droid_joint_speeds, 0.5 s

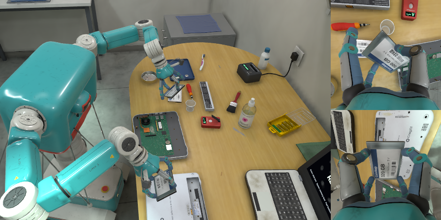R joints 80 81 -51 112 78 -80 -105, 550 -336 907, 53 0 -85, -77 41 -48, 87, tips 0 -50 123, 51 0 123, 0 50 124, -52 0 123. L joints 84 62 -54 119 -106 88 40, 512 189 868, 46 -9 -88, 73 -53 43, 55, tips 0 33 122, 76 0 122, 0 -35 122, -75 0 122. Torso joints 252. Base. Camera 615 -794 1674, -10 71 -69, 99 16 3

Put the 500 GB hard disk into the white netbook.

[0.00, 0.00, 0.00, 0.00, 0.00, 0.00, 0.00, 0.43, 0.000, 0.000, 0.000, 0.000, 0.000, 0.000, 0.000, 0.000, 0.000, 0.000, 0.000, 0.000, 0.30, -0.48, -0.24, -0.20, 0.03, -0.11, -1.23, 0.68, 0.000, 0.000, 0.000, 0.000, 0.000, 0.000, 0.000, 0.000, 0.000, 0.000, 0.000, 0.000, -0.001, 0.000, 0.000, 0.000]
